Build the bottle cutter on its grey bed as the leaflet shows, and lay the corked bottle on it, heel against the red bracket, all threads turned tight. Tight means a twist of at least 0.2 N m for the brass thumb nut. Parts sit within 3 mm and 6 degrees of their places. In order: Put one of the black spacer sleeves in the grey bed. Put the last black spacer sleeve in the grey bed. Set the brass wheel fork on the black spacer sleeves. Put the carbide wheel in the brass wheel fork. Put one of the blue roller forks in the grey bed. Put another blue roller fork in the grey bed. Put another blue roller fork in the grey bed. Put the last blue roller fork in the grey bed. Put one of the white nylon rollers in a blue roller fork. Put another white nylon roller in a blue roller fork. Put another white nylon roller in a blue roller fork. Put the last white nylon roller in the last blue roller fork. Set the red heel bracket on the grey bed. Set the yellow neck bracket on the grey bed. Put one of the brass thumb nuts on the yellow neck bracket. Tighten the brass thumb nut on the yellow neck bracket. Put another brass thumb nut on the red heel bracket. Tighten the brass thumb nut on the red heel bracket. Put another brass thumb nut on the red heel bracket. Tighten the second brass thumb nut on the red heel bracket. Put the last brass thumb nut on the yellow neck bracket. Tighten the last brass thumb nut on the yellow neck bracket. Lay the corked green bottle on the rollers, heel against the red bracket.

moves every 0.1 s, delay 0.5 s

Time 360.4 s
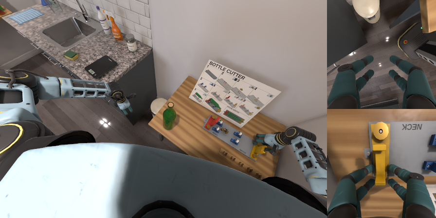C563 R652676278501600500420500560029t518478631i519523631m481523631r481477631e612591220 L439668334500600501553500415034t519525631i519475631m481475631r481525631e394562298

R479500509i500494499
R476499495i500499500
R480498484
R485499479
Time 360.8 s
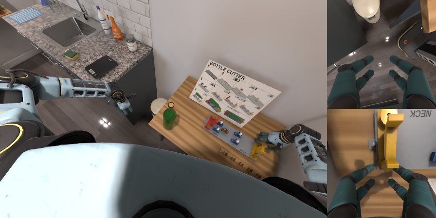C563 R658676281500600500420500560036t519477631i519529632m481523631r481477631e612591226 L439668334500600500553500415034t519525631i519475631m481475631r481525631e394562298

R490499483t501506499i500501500
R494499490t501507499
Rt500503499
Rt500501500
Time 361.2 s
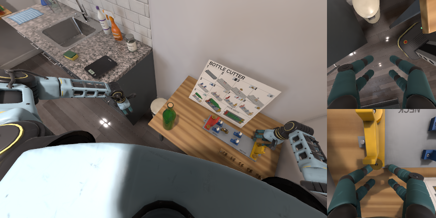C563 R652676284501600500420501560033t518473632i519522631m481523631r481477631e611592226 L439668334500600500553500415034t519525631i519475631m481475631r481525631e393562297

Rt500499500
hold
hold
R507499493
